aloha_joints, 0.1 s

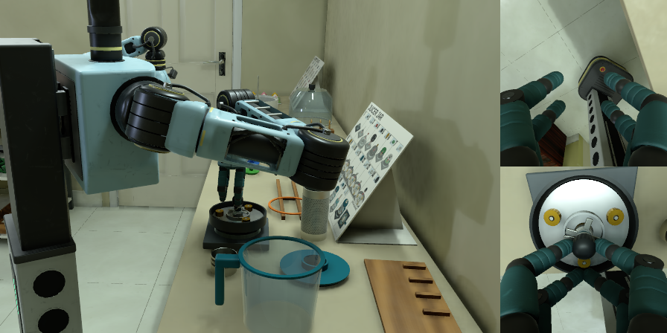R joints 73 32 -81 128 -99 98 39, 307 -47 101, -3 2 -100, -56 -83 0, 18, tips 18 -17 130, 19 18 130, -19 6 127, -19 -6 127. L joints 122 106 -98 134 -80 112 -32, 289 392 215, 0 0 -100, 47 -88 0, 42, tips 18 29 131, 19 -29 131, -19 -29 131, -19 29 131. Torso joints 677. Base. Camera -199 -992 521, 48 82 -31, 87 -50 2
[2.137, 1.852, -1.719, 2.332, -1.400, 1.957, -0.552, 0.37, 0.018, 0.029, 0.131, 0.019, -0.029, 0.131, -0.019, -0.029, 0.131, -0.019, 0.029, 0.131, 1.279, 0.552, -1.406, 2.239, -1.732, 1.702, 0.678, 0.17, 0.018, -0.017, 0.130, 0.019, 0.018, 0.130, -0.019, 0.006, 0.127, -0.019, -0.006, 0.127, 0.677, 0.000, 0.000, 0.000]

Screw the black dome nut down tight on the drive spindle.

[2.137, 1.851, -1.719, 2.331, -1.399, 1.957, -0.552, 0.38, 0.018, 0.029, 0.131, 0.019, -0.029, 0.131, -0.019, -0.030, 0.131, -0.019, 0.029, 0.131, 1.234, 0.542, -1.375, 2.218, -1.783, 1.704, 1.333, 0.03, 0.018, -0.005, 0.126, 0.019, 0.000, 0.124, -0.019, 0.000, 0.124, -0.019, 0.000, 0.124, 0.677, 0.000, 0.000, 0.000]
